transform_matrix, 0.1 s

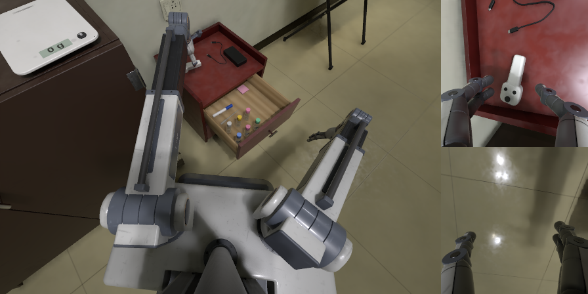R 446 -468 64, 0 1 -100, 55 84 1, 126, tips 0 -75 146, 12 74 147, -12 74 147. L 778 223 258, 42 6 -91, -71 -60 -37, 68, tips 0 43 146, 12 -42 147, -12 -42 147. Camera 21 5 894, 41 4 -91, 9 -100 0
right matrix: -0.837 0.547 -0.001 0.446 0.547 0.837 0.007 -0.468 0.005 0.005 -1.000 0.064; gripper: 0.126; thumb: 0.000 -0.075 0.146; index: 0.012 0.074 0.147; middle: -0.012 0.074 0.147
left matrix: 0.564 -0.713 0.417 0.778 -0.799 -0.599 0.057 0.223 0.209 -0.366 -0.907 0.258; gripper: 0.068; thumb: 0.000 0.043 0.146; index: 0.012 -0.042 0.147; middle: -0.012 -0.042 0.147

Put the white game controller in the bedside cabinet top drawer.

right matrix: -0.837 0.547 -0.001 0.446 0.547 0.837 0.007 -0.468 0.005 0.005 -1.000 0.063
left matrix: 0.566 -0.732 0.379 0.784 -0.799 -0.601 0.031 0.223 0.205 -0.320 -0.925 0.254; gripper: 0.062; thumb: 0.000 0.039 0.146; index: 0.012 -0.038 0.147; middle: -0.012 -0.038 0.147
